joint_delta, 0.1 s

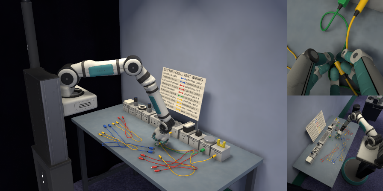R joints 37 75 81 54 48 33, 567 -192 845, 26 56 -79, -34 -71 -61, 22, tips 0 -18 146, 17 -6 146, 12 15 146, -12 15 147, -18 -6 146. Torso joints 878. Base. Camera -523 -1367 1748, 59 73 -34, 78 -63 0

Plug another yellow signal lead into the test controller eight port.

R500488510500502502499t500500500i500500500m499500500r501500499l500500500 B500500500
